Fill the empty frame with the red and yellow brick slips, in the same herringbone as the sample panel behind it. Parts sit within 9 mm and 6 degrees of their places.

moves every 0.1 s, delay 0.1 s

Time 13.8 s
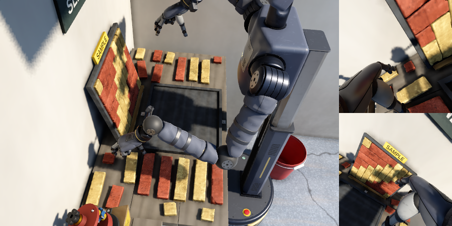C549 R505684521501600499401501512096t515488623i524605624m506606625r490540568l479539560e541647598 L464764426502600500600498498096t515512623i524395624m506394625r490460566l479461560e558747409

R509510485490497492500
R512512481487497490500
R514511477483497488500e499515504
R517509474480497485500e500517506
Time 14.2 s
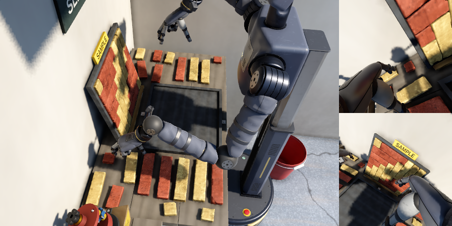C549 R509688514512598485401513507096t515488623i524605624m506606625r490540567l479539560e540652599 L464764426502600500600498498096t515512623i524395624m506394625r490460566l479461560e558747409

R520506471477498483500e500521507
R523502469474499481500e500525506
R524497468472500478500e500529506
R523489468469502475500e502529506
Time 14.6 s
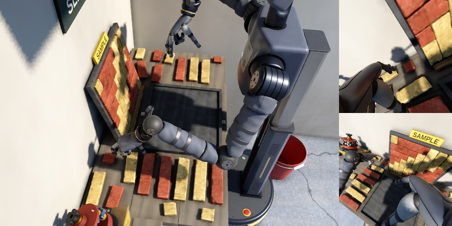C549 R520690499539578451409541493096t515488623i524605624m506606625r490540567l479539560e540661601 L464764426502600500600498498096t515512623i524395624m506394625r490460566l479461560e558747409

R520480470466504473500e505532508
R515471474464506471500e507534508
R508464480463508468500e509534508
R497458489463511465500e511535507
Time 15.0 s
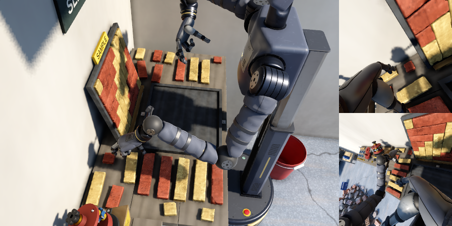C549 R529678485556525421430566471096t515488623i524605624m506606625r490540567l479539560e541674604 L464764426502600500600498498096t515512623i524395624m506394625r490460566l479461560e558747409

R484455498462513463500e514536508
R471457509461516460500e517536507
R458463522462518458500e520535508
R446473535463520456500
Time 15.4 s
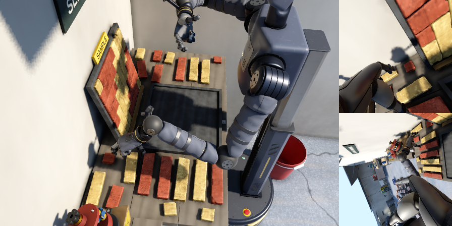C549 R522659485537460416458573446096t515488623i524605624m506606625r490540567l479539560e547688607 L464764426502600500600498498096t515512623i524395624m506394625r490460566l479461560e559747409

R437488546463523455500
R432507556465524453500
R431528565466525452500
R436549572467527451500e531526505
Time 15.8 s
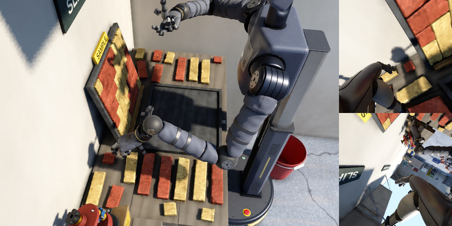C549 R489653508461419456482554417096t515488623i524605624m506606625r490540567l479539560e557702609 L464764426502600500600498498096t515512623i524395624m506394625r490460566l479461560e558747409

R447570576468527449500e533525504
R462586576468526448500e534522504
R479593573467526449500e534519503
R497592568465525453500e534516502
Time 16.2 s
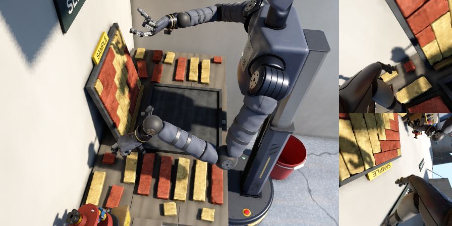C549 R466686542407465513477525406096t515488623i524605624m506606625r490540567l479539560e571712612 L464764426502600500600498498096t515512623i524395624m506394625r490460566l479461560e558747409

R511587560463525458500e534513502
R521579552462525463500e532511501
R528568546462526468500e531508500
R532559540463526472500e530506500
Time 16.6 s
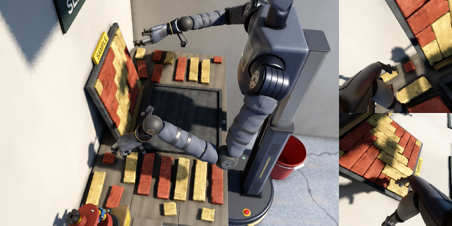C549 R472725568419538545450495413096t515488623i524605624m506606625r490540567l479539560e585717613 L464764426502600500600498498096t515512623i524395624m506394625r490460566l479461560e558747409

R534550533465527476500e528504500
R534542528468527479500
R533535525472526482500
R532531522475525484500
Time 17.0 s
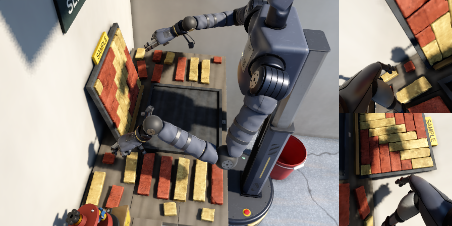C549 R486745581452578540421482441096t515488623i524605624m506606625r490540567l479539560e598719613 L464764426502600500600498498096t515512623i524395624m506394625r490460566l479461560e558747409

R531526518477524485500e519498500
R528521515480522487500e516496501
R525517514484520489500e514496501
R523514511487518490500e513497500
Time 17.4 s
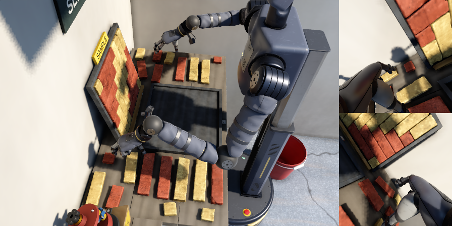C549 R501757588483596520403487479096t515488623i524605624m506606625r490540567l479539560e607718613 L464764426502600500600498498096t515512623i524395624m506394625r490460566l479461560e558747409

R520511509489516492500e511497500
R516509507491513494500e509497501
R512507506493510495500e506498501
R509504504495507496500e504498500
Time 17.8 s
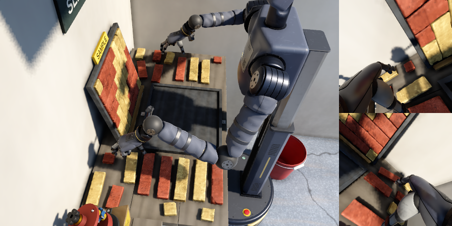C549 R511763592499600503400499506096t515488623i524605624m506606625r490540567l479539560e612717613 L464764426502600500600498498096t515512623i524395624m506394625r490460566l479461560e558747409

R505502502497504498500e502498500
R502501500499502499500
R501500500
hold
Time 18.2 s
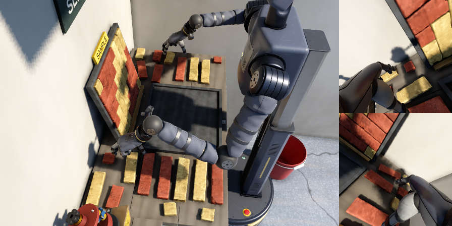C549 R513764593502600499401502512096t515488623i524605624m506606625r490540567l479539560e613716613 L464764426502600500600498498096t515512623i524395624m506394625r490460566l479461560e558747409

R500500500
Rt500502501i500496501m500498500 Lt500498501i500504501m500502500
R496503505t500510501i500486501m500489500 L500503500t500490501i500514501m500511500
R491506511t500511501i500486501m500488500 L500506500t500489501i500514501m500512500
R486510518t500514501i500489500m500488500 L499510500t500486501i500512500m500512500
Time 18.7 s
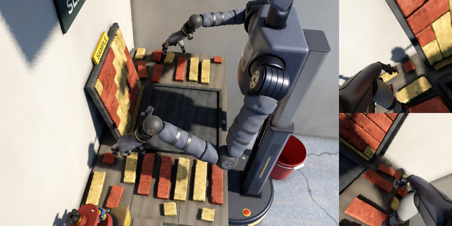C549 R512765594502600500401502512096t515491624i524600626m506603625r490540567l479539560e613716613 L464764426502600500600498498096t515509624i524400626m506397625r490460566l479461560e559747409

R482512522t500512500i500490500m500488500 L499512500t500488500i500510500m500512500
R480514524t500512500i500496500m500488500 L499514500t500488500i500504500m500512500
R480514525t500505500i500496500m500495500 L499514500t500495500i500504500m500505500
R480513525t500505500i500497500m500495500 L499514500t500495500i500503500m500504500
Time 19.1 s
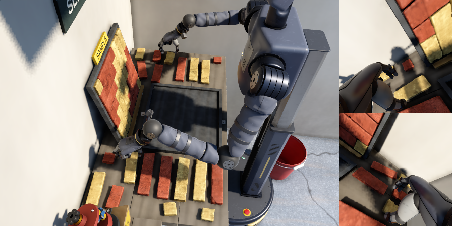C549 R505770602502600500401502511065t515507624i524586626m506587625r490540567l479539560e607718613 L463770426502600500600498498064t515493624i524415626m506413625r490460566l479461560e560748409

R480513524t500507500i500495500r500501499l500500499 L499514500t500493500i500505500m500503500l500500499
R480513524t500501500i500499500m500498500l500501500 L499514500t500499500i500501500m500502500l500499500
R481514524t500509499i500495499m500495499l500500499 L499513500499500500500t500491499i500505499m500505499l500500499
R481514524t500498500i500500499m501500500l500500501 L499514500t500502500i500499500m501500500l500500501
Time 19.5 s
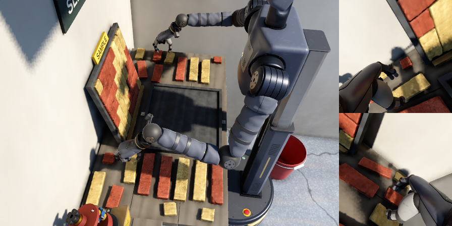C549 R496776613502600499401502511054t515513625i524582626m506583625r490540566l479539559e599720612 L463776426502600500600498498054t515487625i524418626m506418625r490460566l479461559e562748410

R481513524 L498513500i500499500
R483511521501500500500i500502500m500502500 L499512500i500498500
R487508516 L499509500m500499500
R493505509 L500505500l501500500
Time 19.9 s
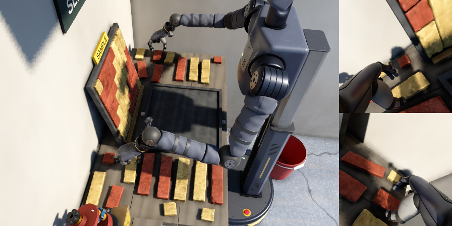C549 R487782624503600500401503511055t515512624i524582625m507582625r490541566l479539560e589723610 L462782426502600499600498498055t515488624i524418625m507418625r490460566l478461560e562749411

hold
R500500500
hold
L500501500
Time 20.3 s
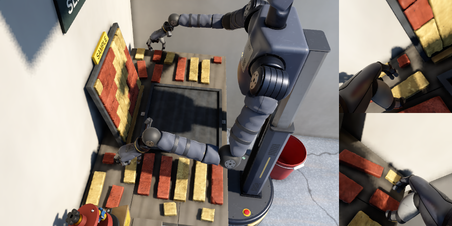C549 R486783625502600500401502511056t515511625i524582625m506582625r490541566l479539560e586723609 L462782426502600499600498498056t515489625i524418625m507418625r490460566l479461560e562749411

L500514500
L501529500
L501528500
L500517500
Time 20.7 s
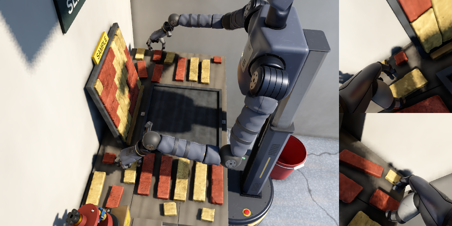C549 R486783625502600500401502511056t515511625i524582625m506582625r490541566l479539560e586723609 L462790426503600499600497498056t515489625i524418625m507418625r490460566l479461560e564750411

L500507500
hold
hold
Lt500497500i500503500m500503500
Lt500489500i500511500m500511500
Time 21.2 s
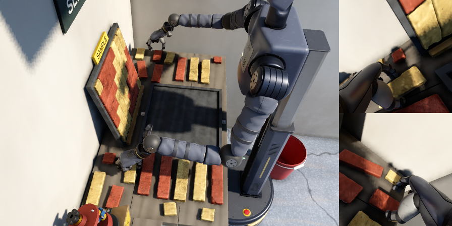C549 R486783625502600500401502511056t515511625i524582625m506582625r490541566l479539560e586723609 L462793426502600499600498498056t515489625i524418625m507418625r490460566l479461560e564750412

Lt500488500i500512500m500512500
Lt500498500i500501500m500501500
Lt501485497i499505499m499504498r500499499l500500498
Lt503468491i498512497m499511495r500500497l500500497
Lt504459486i498519496m499518494l501500497
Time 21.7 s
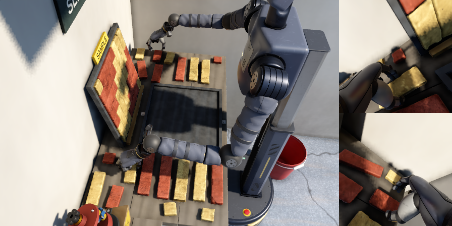C549 R486783625502600500401502511056t515511625i524582625m506582625r490541566l479539560e586723609 L462793426502600499600498498047t515485625i524423626m507423626r490460566l479461560e564750412

L500489500t503462487r500500497l501500497
L500477501t503460486i498523494m500521493r500500497
L503473512501505500500l500500498
L510477528501512500500r500500497l500500498
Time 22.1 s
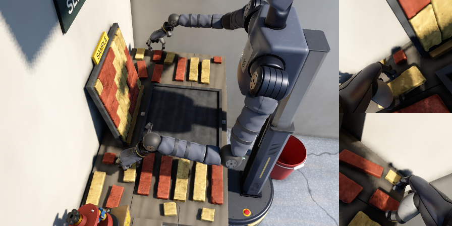C549 R486783625502600500401502511056t515511625i524582625m506582625r490541566l479539560e586723609 L462789426502600499600498498044t515481624i523423625m506423625r490460562l479461556e564750412

L517485545500519500500i498523495l500499498
L520494556500525500500
L522499562500527500500r500499498l500499498
L522499563500527500500
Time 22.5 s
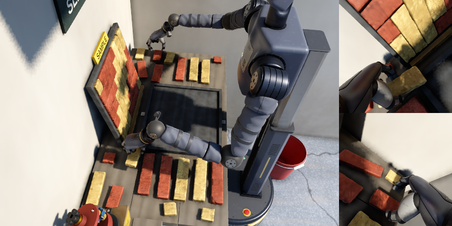C549 R486783625502600500401502511056t515511625i524582625m506582625r490541566l479539560e586723609 L469783443502600499596498472043t515482624i524423625m507423625r490460559l479460554e565750412

L522499563500527500500
L522499563501527500500r500499498l500499499
L523499563501527499500
L523498563501528499500
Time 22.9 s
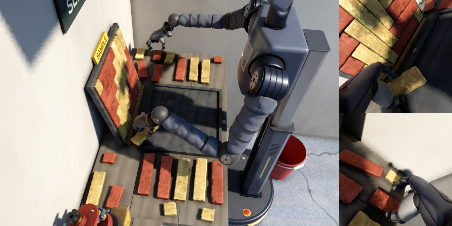C549 R486783625502600500401502511056t515511625i524582625m506582625r490541566l479539560e586723609 L478783470501600498577498436043t515482624i524423625m507423625r490459557l478459552e562750416

L523499563500528500500t505460485r500498499l500499499e475493512
L522499563500527500500e467487508
L522499561501527500500e463483511
L522499561501527500500e468485524
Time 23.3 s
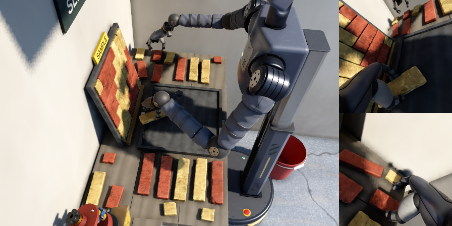C549 R486783625502600500401502511056t515511625i524582625m506582625r490541566l479539560e586723609 L487783494501600497549497413043t515482624i524423625m507423625r490458556l478458551e551747422

L522500562501527500500e475488537
L523499563501526499500
L520498553501522499500
L515497541501518500500
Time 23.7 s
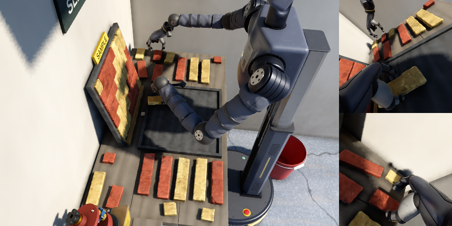C549 R486783625502600500401502511056t515511625i524582625m506582625r490541566l479539560e586723609 L497783524500600497506497400043t515482624i524423625m507423625r490457556l478458551e540741436

L508498523501510500500e490490518
L503498507500503500500
L500499499500500500500
L500499499
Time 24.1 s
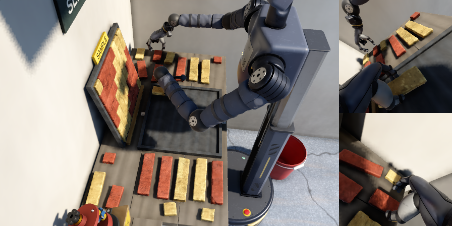C549 R486783626502600500401502511056t515511625i524582625m506582625r490541566l479539560e586723609 L501783536500600497489497401043t515482624i524423625m507423625r490457556l478458551e536737446

R501501500 L500500500
R502514501 L500510500e497499497
R502529500 L500521499501500500500e497498497
R502528499 L498521499e499499499
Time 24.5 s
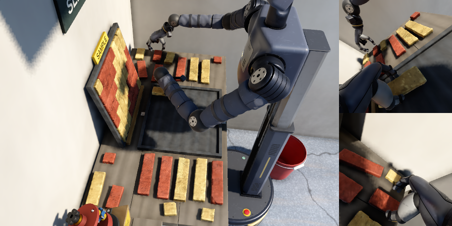C549 R486785626502600500401502511056t515511625i524582625m506582625r490541566l479539560e586724608 L502784536500600497489497401043t515482624i524423625m507423625r490457556l478458551e535737445

R500516500 L498513500
R500507500 L499505500
R501502500
hold
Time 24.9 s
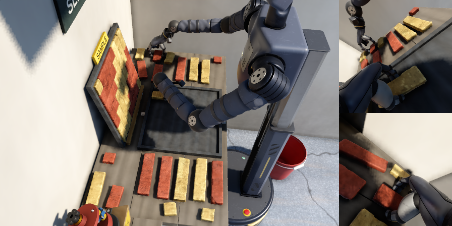C549 R486793626502600500401502511056t515511625i524582625m506582625r490541566l479539560e585727606 L501791536500600498489498401043t515482624i524423625m507423625r490457556l478458551e535737445

R500499500
hold
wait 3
R500499499
hold
